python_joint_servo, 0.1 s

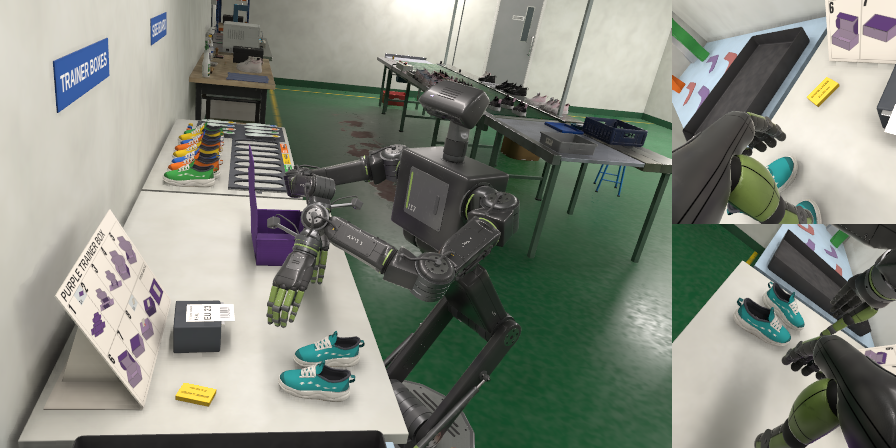R joints 67 32 -66 115 65 -70 19, 434 -4 144, 1 3 -100, 53 85 3, 85, tips 15 -3 125, 21 97 126, 4 97 125, -12 97 122, -27 95 107. L joints 73 20 -66 81 31 -103 83, 610 137 144, 2 2 -100, -80 -60 -3, 85, tips 15 3 124, 21 -96 125, 4 -96 125, -12 -98 122, -27 -94 107. Torso joints 394. Base. Camera 1161 1099 839, -53 -76 -39, -84 53 12
right.servo_j([1.178, 0.566, -1.158, 2.001, 1.131, -1.228, 0.326])
right.gripper.move(0.085)
right.move_thumb(0.015, -0.003, 0.125)
right.move_index(0.021, 0.097, 0.126)
right.move_middle(0.004, 0.097, 0.125)
right.move_ring(-0.012, 0.097, 0.122)
right.move_little(-0.027, 0.095, 0.107)
left.servo_j([1.274, 0.342, -1.154, 1.417, 0.542, -1.792, 1.441])
left.gripper.move(0.085)
left.move_thumb(0.015, 0.003, 0.124)
left.move_index(0.021, -0.096, 0.125)
left.move_middle(0.004, -0.096, 0.125)
left.move_ring(-0.012, -0.098, 0.122)
left.move_little(-0.027, -0.094, 0.107)
torso.move(0.394)
base.move(0.000, 0.000, 0.000)

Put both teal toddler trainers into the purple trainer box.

right.servo_j([1.177, 0.567, -1.158, 2.002, 1.130, -1.227, 0.325])
right.move_little(-0.028, 0.097, 0.106)
left.servo_j([1.274, 0.340, -1.154, 1.416, 0.541, -1.793, 1.441])
left.gripper.move(0.084)
left.move_little(-0.028, -0.097, 0.106)
base.move(0.002, 0.014, 0.092)
